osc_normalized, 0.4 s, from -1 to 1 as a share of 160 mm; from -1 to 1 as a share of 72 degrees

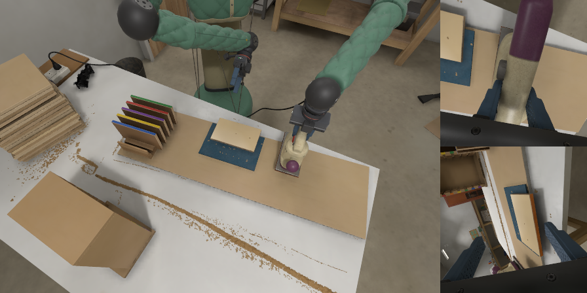R 591 22 934, 82 -38 -44, -39 19 -90, 90. L 900 223 991, 0 0 -100, 43 90 0, 34. Base. Camera 1306 -76 1669, -49 1 -87, 8 100 -3

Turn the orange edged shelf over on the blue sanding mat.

[0.000, 0.001, 0.000, 0.000, 0.000, 0.000, -0.64, 0.000, 0.000, 0.000, 0.000, 0.000, 0.000, 0.56, 0.000, 0.000, 0.000]
